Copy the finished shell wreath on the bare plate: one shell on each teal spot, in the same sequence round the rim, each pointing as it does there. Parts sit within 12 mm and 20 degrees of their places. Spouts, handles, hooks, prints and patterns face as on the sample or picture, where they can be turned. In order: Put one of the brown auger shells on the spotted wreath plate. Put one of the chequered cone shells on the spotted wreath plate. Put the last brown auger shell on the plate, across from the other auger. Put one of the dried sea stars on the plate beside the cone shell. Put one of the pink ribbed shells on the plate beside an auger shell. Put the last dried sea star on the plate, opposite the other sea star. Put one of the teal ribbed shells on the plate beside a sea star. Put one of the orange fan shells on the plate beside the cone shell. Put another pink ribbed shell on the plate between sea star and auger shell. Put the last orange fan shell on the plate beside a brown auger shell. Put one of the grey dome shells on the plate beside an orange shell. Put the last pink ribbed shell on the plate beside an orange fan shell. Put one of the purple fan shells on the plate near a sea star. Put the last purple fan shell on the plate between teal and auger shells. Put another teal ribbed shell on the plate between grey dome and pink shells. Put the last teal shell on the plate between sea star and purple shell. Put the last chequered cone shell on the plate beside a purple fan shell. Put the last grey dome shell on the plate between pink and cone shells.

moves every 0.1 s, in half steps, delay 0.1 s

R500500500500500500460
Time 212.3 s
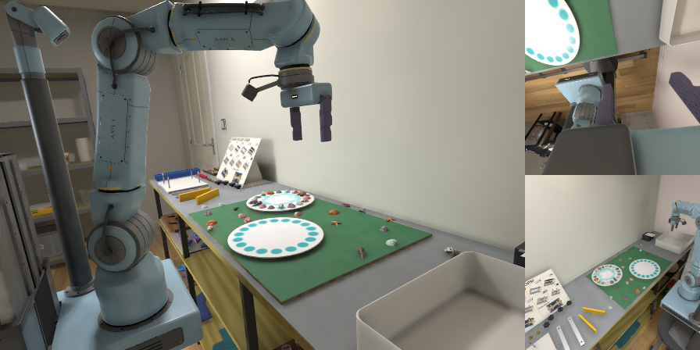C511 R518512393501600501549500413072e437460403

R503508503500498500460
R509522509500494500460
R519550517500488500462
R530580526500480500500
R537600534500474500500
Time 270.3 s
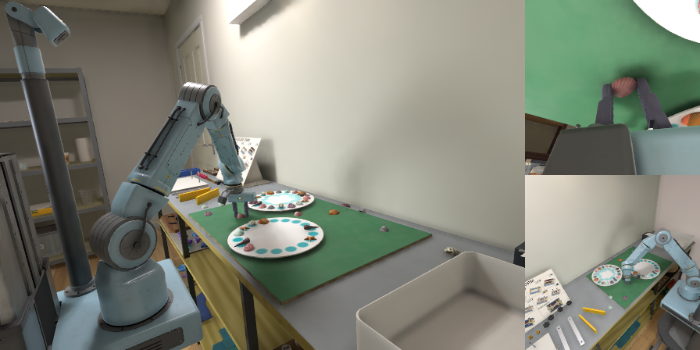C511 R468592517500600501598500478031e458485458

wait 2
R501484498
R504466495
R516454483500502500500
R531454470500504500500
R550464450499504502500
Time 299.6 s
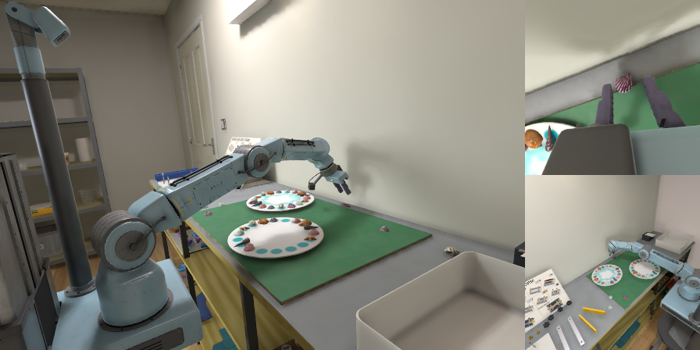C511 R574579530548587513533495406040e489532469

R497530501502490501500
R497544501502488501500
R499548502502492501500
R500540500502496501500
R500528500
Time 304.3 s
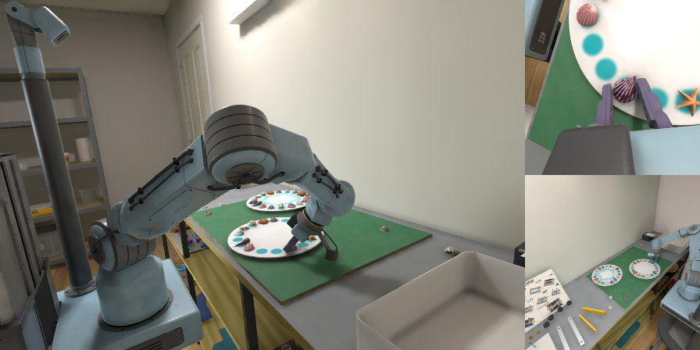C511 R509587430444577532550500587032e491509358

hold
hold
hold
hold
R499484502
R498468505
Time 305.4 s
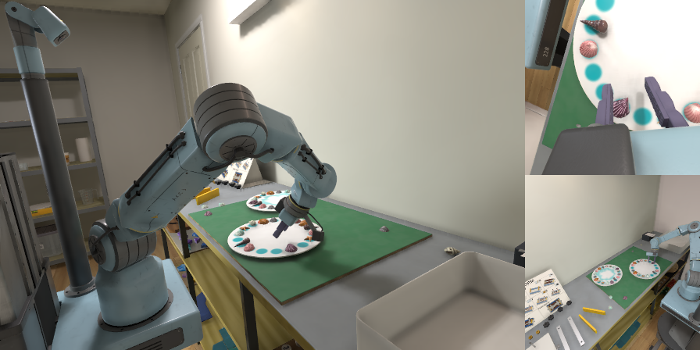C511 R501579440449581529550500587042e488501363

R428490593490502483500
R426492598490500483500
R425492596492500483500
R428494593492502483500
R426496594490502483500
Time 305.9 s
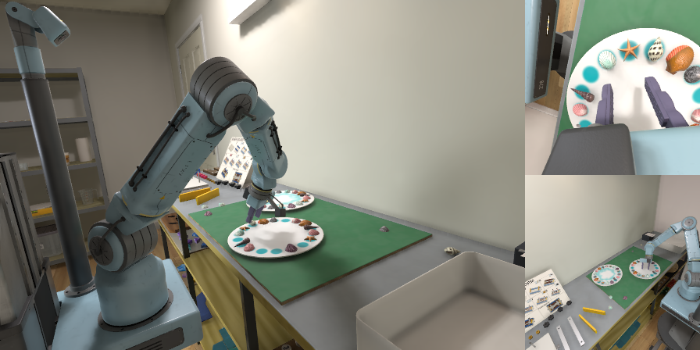C511 R481577466463590522551500586042e484487386

R428500593489502484500
R432500590491502485500
R436502585491502485500e472486599
R437504584491500485500
R440506581493500486500
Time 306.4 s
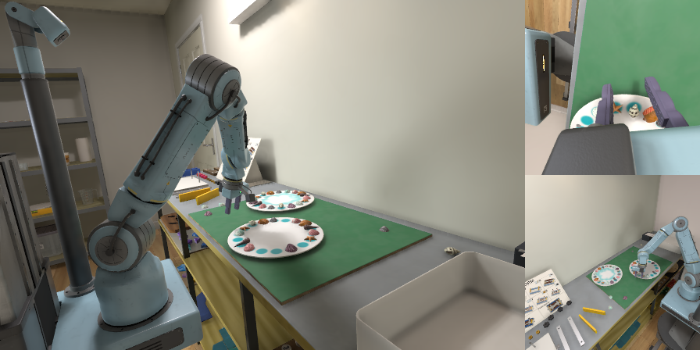C511 R462577490476596514552500585042e476479415

R440506581493502486500
R439508583491502485500
R437510584491502485500
R437510584492500483500
R437514584492500483500
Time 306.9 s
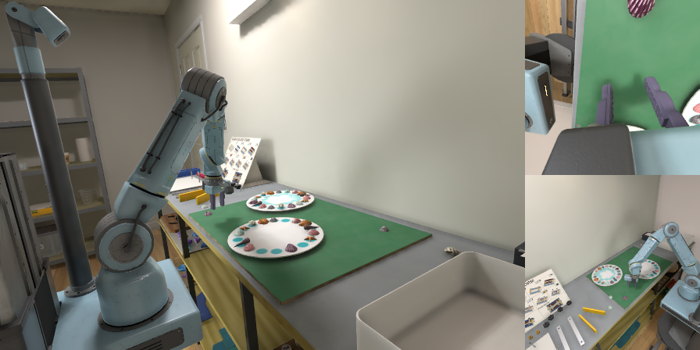C511 R445580512489599506553500585042e465479442

R441520579493500486500
R454524560494500489500
R469522541497502492500
R485516520
R495512507500500500500
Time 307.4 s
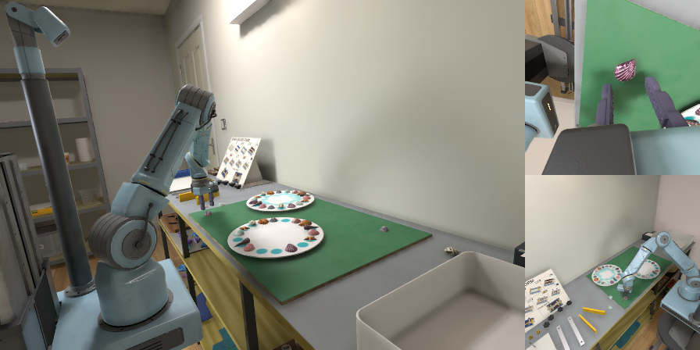C511 R433585529500600501554499584042e454487464

hold
hold
hold
R499518497500504500500
R500534496500508500500
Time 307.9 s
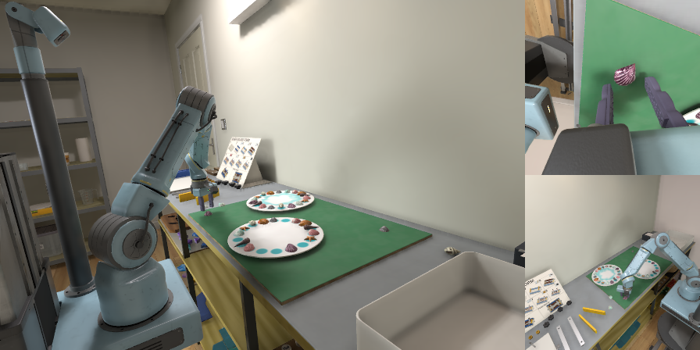C511 R433586529499600501554499584042e453488465

R499532497
R500518500
hold
R500502500
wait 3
R500500500500500500485
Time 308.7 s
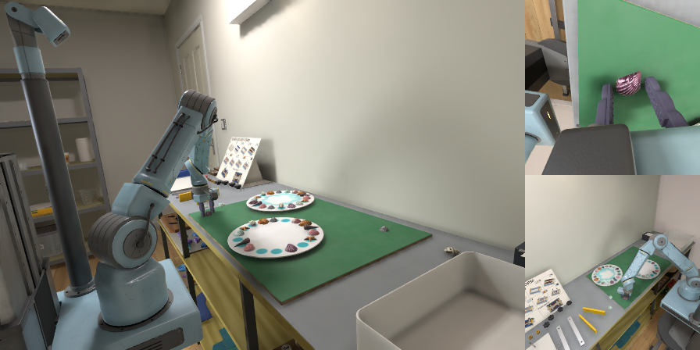C511 R432592528499600501557500582042e454490468

hold
hold
hold
hold
R502502501500500500493
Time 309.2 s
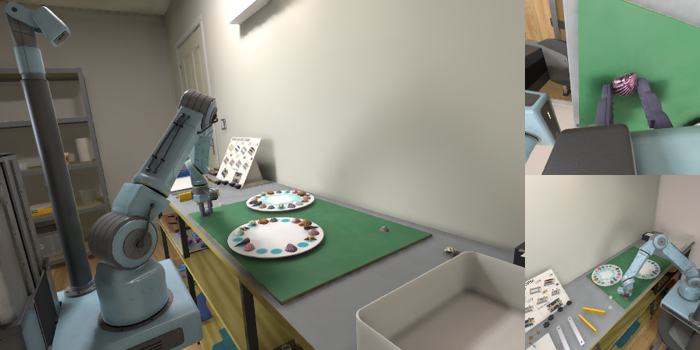C511 R432591528499600501557500582032e454490467

R500502500500500500504
hold
hold
hold
R500500500
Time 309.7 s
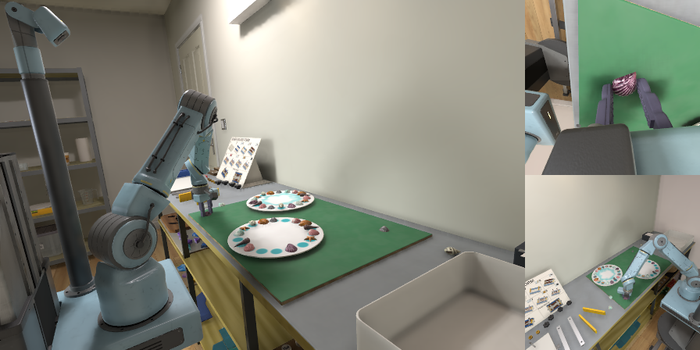C511 R432592528499600501557500582032e454490468

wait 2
R501484498500502500500
R502466495500504500500
R509454480500514500500
R518454460500528500500
R531462435500544500500
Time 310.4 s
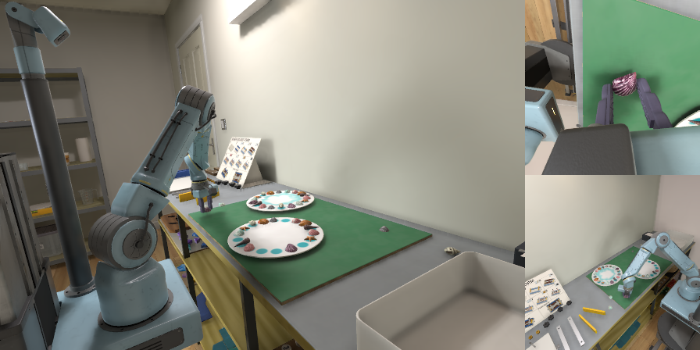C511 R433586526499600501561500579032e453486463

R539474417498558499500e497452429
R546486406498566499500e493454427
R547492403500568500500
R549494404500568500500
R551496404500568500500
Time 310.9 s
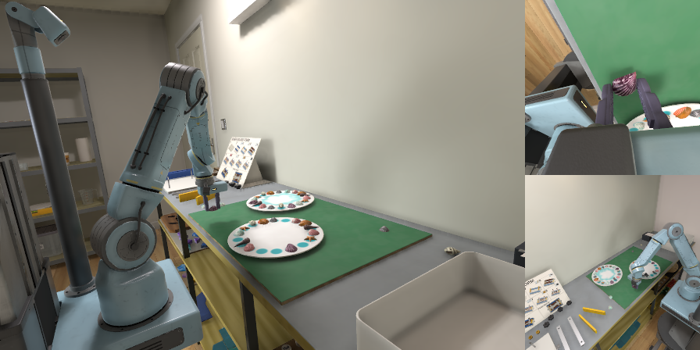C511 R444579504500600501593500537032e450473444

R554500403500570500500
R554504403498570499500
R554508402498568499500
R555512404500568500500
R553522410500564500500
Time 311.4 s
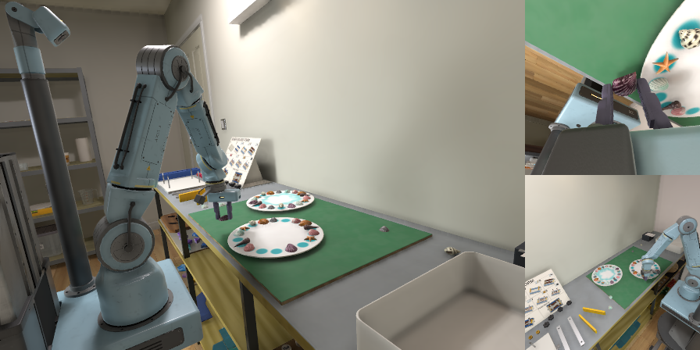C511 R459580478500600501596500472032e445465428

R546530422500556500500
R535530441500540500500
R523526462498524499500
R510520483498512499500
R502512496
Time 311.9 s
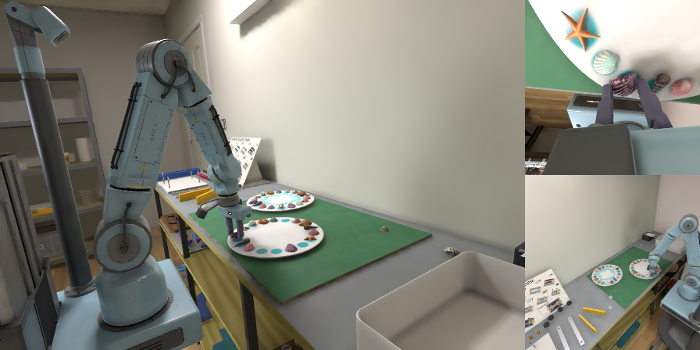C511 R470587460500600501574500433032e448465424

hold
hold
hold
R500500500500500500510
R502500501500500500507
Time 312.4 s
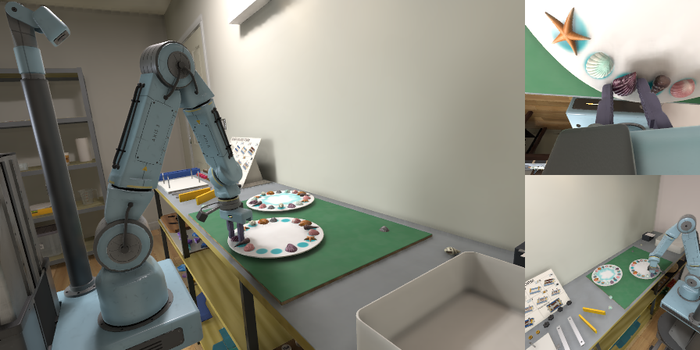C511 R470588459501600501573500432032e449466425

hold
R500500500
hold
hold
hold
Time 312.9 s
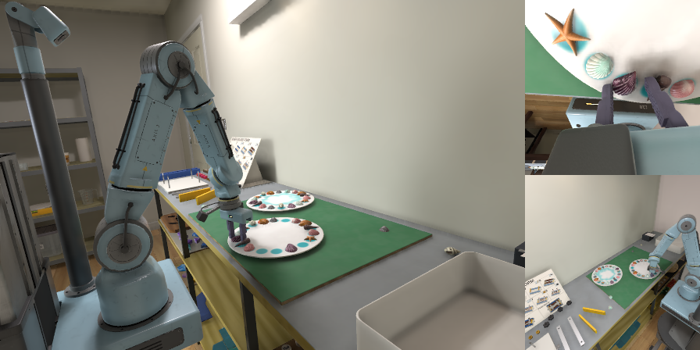C511 R470588459501600501573500432041e449466425

hold
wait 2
R499484502
R498468505500498500500
R493464521500492500500
R488472543500484500500
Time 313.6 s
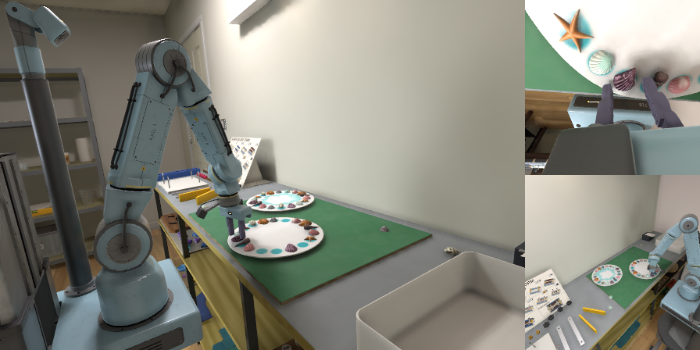C511 R470585460501600501574500432039e446465423

R480482570499474502500
R473486591499468502500
R471490601500464500500
R468490606502462501500
R468494608502462501500
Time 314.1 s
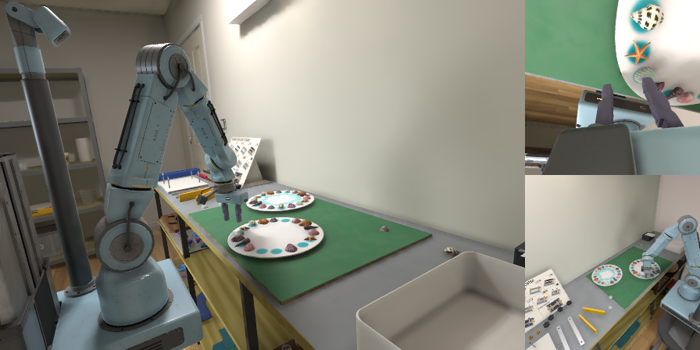C511 R464579479500600500588500452039e446466430

R468496606500462500500
R468496608500460500500
R471498605500460500500e525536563
R470500607502460501500
R470502607502462501500
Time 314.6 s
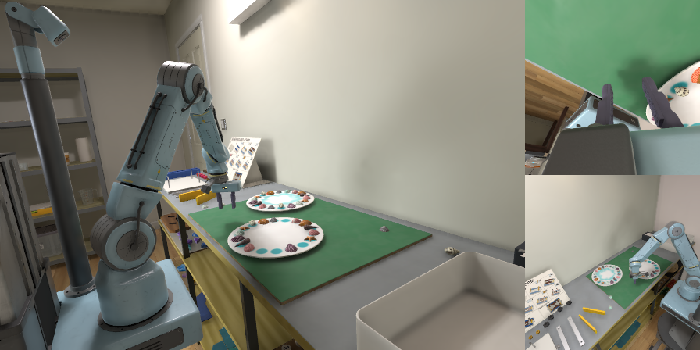C511 R455578508500600500599500488039e452474446

R469504604500462500500
R471508605500462500500
R473510606502462501500
R474510604502462501500
R473510600500464500500
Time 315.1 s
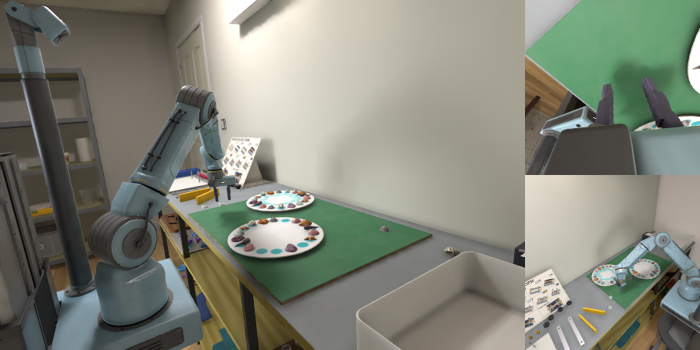C511 R447579537499600500597501524039e454488466

R475510592500468500500
R481510573500474500500
R488506547502482501500
R493504525
R498502510500498500500
